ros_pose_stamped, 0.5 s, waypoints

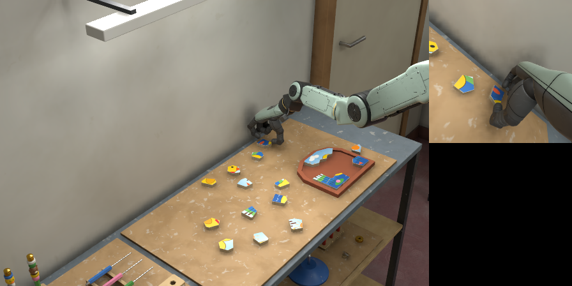R 783 -183 26, 0 0 -100, 99 12 0, 28, tips 22 23 129, 22 89 130, 8 52 89, -13 49 79. Base. Camera -359 1302 1227, 58 -61 -54, -74 -68 -2
pose: {position: {x: 0.7835, y: -0.1833, z: 0.0259}, orientation: {x: 0.664, y: 0.748, z: -0.001, w: 0.002}}
gripper: {position: 0.0283}
thumb: {thumb_x: 0.0217, thumb_y: 0.0233, thumb_z: 0.1290}
index: {index_x: 0.0221, index_y: 0.0893, index_z: 0.1302}
middle: {middle_x: 0.0080, middle_y: 0.0520, middle_z: 0.0891}
ring: {ring_x: -0.0134, ring_y: 0.0488, ring_z: 0.0793}
base: {forward: 0.0000, left: 0.0000, turn_left: 0.000}

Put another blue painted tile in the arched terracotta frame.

pose: {position: {x: 0.7840, y: -0.1833, z: 0.0194}, orientation: {x: 0.664, y: 0.748, z: -0.001, w: 0.002}}
gripper: {position: 0.0181}
thumb: {thumb_x: 0.0227, thumb_y: 0.0294, thumb_z: 0.1280}
index: {index_x: 0.0234, index_y: 0.0803, index_z: 0.1302}
middle: {middle_x: 0.0080, middle_y: 0.0520, middle_z: 0.0892}
ring: {ring_x: -0.0135, ring_y: 0.0492, ring_z: 0.0786}
